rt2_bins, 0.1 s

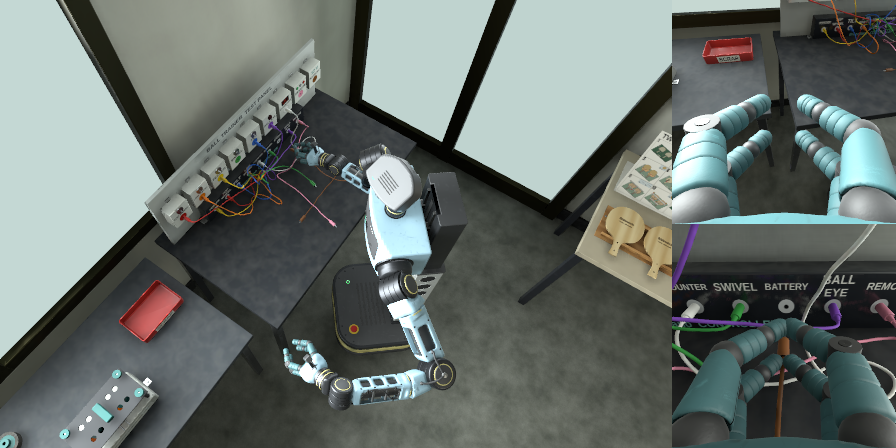R 339 -542 67, 75 -61 -26, -64 -77 0, 0, tips 19 -3 131, 19 6 132, -19 6 131, -19 -9 132. L 403 357 254, 58 -70 -42, -77 -64 0, 21, tips 19 19 131, 19 -19 131, -19 -19 131, -19 19 131. Base. Camera 343 672 1731, -7 -45 -89, -99 11 3

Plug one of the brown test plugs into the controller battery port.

0 128 128 128 128 128 128 254 128 128 128 128 128 128 128 128 128 128 128 128 128 128 128 128 128 128 205 128 128 128 128 128 128 128 128 128 128 128 128 128 128 128
